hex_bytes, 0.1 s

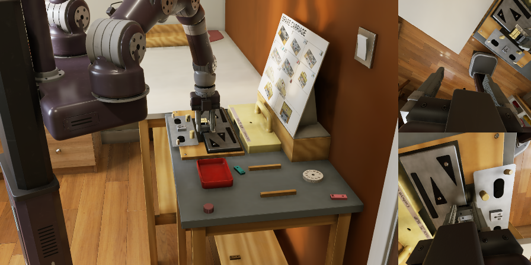R 12 642 1335, 0 100 0, -99 0 -13, 35. L -233 409 1529, 0 100 0, 52 0 -85, 94. Base. Camera 688, -1 45 90, 100 1 0

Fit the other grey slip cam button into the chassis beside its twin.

7EE805813800800800B82800800800800800800000800800800
